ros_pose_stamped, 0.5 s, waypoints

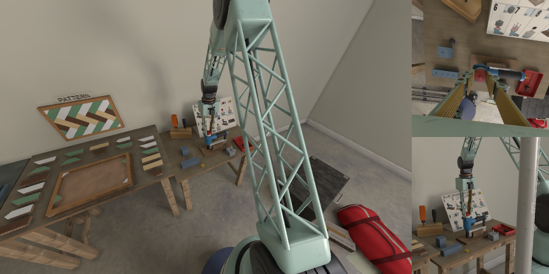R 832 -82 217, 0 0 -100, 15 -99 0, 37. Base. Head -18 41. Camera 60 184 867, 72 -23 -66, -30 -95 0
pose: {position: {x: 0.8323, y: -0.0816, z: 0.2175}, orientation: {x: 0.997, y: 0.075, z: -0.002, w: 0.000}}
gripper: {position: 0.0368}
base: {forward: 0.0000, left: 0.0000, turn_left: 0.000}
head: {pan: -0.310, tilt: 0.719}

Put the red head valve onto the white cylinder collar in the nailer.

pose: {position: {x: 0.8323, y: -0.0816, z: 0.2165}, orientation: {x: 0.997, y: 0.075, z: -0.002, w: 0.000}}
gripper: {position: 0.0537}
base: {forward: 0.0000, left: 0.0001, turn_left: 0.000}
head: {pan: -0.311, tilt: 0.719}
